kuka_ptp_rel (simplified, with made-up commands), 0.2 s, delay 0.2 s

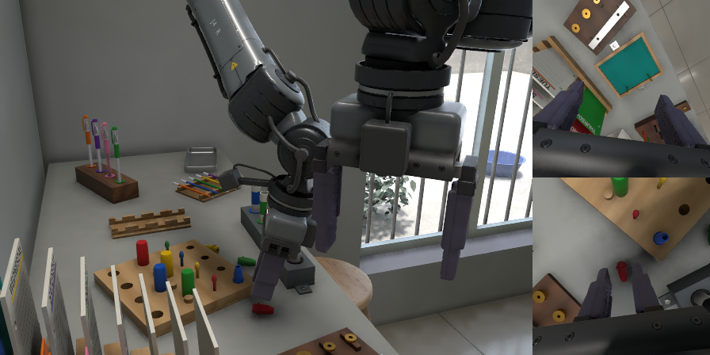R joints 15 32 -72 82 -33 -64 -15, 285 -213 52, 11 -25 -96, -91 -41 0, 29. L joints 15 -9 -29 77 -6 -95 36, 463 -13 239, 0 0 -100, 0 100 0, 94. Torso joints 699. Base. Camera 860 63 442, -85 -40 -34, -43 90 1

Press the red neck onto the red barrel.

R: PTP_REL {A1 1.90, A2 -3.33, A3 -5.57, A4 -2.90, A5 3.70, A6 -6.82, A7 1.22}
L: PTP_REL {A1 -0.03, A2 0.04, A3 0.02, A4 0.06, A5 -0.01, A6 -0.03, A7 -0.02}
